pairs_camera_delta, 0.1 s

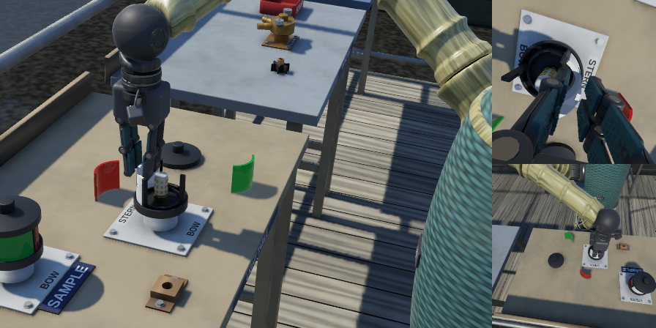R -176 -2 1183, -7 86 50, -96 -20 22, 21. Camera 722, 8 -86 -50

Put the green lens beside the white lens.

position x=+6 y=-24 z=-13 rotation rx=+0.1 ry=+0.2 rz=+0.7
